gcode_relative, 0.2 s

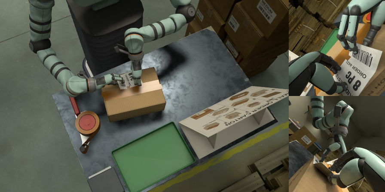R 397 -111 930, 19 68 -71, 19 68 70, 12, tips 14 26 103, 18 49 104, 3 51 104. L 411 -37 917, 1 0 -100, -96 27 -1, 30, tips 11 -18 104, 18 -59 105, 3 -61 105. Base. Camera 912 -281 2092, -32 19 -93, 46 89 2

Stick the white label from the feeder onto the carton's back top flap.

T1 G91 G1 X0.0 Y-3.1 Z0.9 A0.0 B0.0 C0.0 S10.0
T2 G91 G1 X0.1 Y-2.5 Z-0.1 A0.0 B0.0 C0.0 S34.4
T2 M100 (index) 0.0 -0.5 -1.1
